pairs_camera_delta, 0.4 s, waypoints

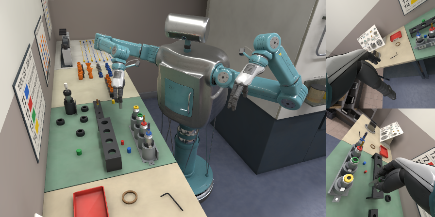R -208 -46 1144, -4 85 53, -11 52 -85, 8, tips 15 36 124, 24 59 125, 7 59 125. L 280 -31 881, -4 85 52, 65 -38 66, 96, tips 15 12 123, 21 -106 124, 4 -106 125. Base. Camera 1604, 4 -85 -52

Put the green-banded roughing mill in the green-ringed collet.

R: position x=+89 y=+3 z=-52 rotation rx=-0.6 ry=+0.4 rz=+0.1 grip=-8 thumb thumb_x=+1 thumb_y=+9 thumb_z=-3 index index_x=-1 index_y=-6 index_z=-2 middle middle_x=+0 middle_y=-3 middle_z=-2 | L: position x=+0 y=+0 z=+0 rotation rx=+0.0 ry=+0.0 rz=+0.1 | base forward=+0 left=+0 turn_left=+0.0
